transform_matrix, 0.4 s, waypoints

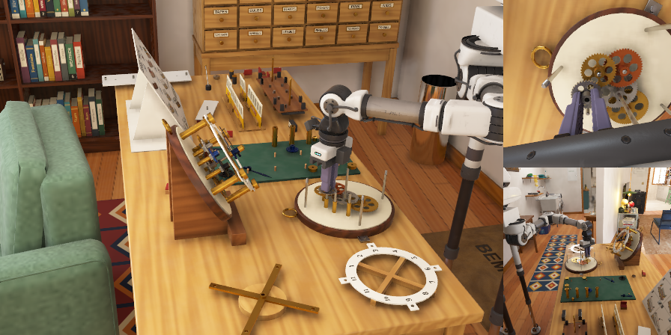R 680 154 88, 1 0 -100, -78 -63 -1, 13. Base. Camera 1077 1433 848, -14 -87 -48, -99 15 2
matrix: 0.631 -0.776 0.006 0.680 -0.776 -0.631 0.001 0.154 0.003 -0.005 -1.000 0.088; gripper: 0.013
base: 0.000 0.000 0.000

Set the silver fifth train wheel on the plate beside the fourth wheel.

matrix: 0.631 -0.776 0.005 0.680 -0.776 -0.631 0.001 0.154 0.003 -0.005 -1.000 0.070; gripper: 0.000
